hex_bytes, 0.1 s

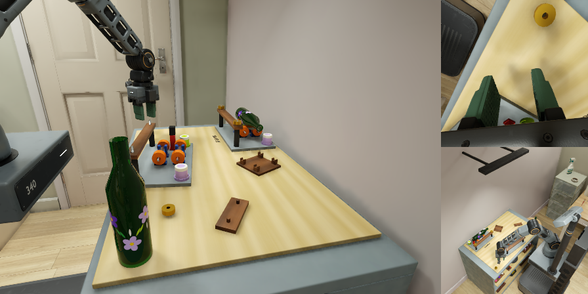R -268 220 854, -1 100 0, 55 1 83, 41. Base. Camera 317, 0 37 93, 100 -1 0

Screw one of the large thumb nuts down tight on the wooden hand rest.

89189F88980A7F372C914800800800
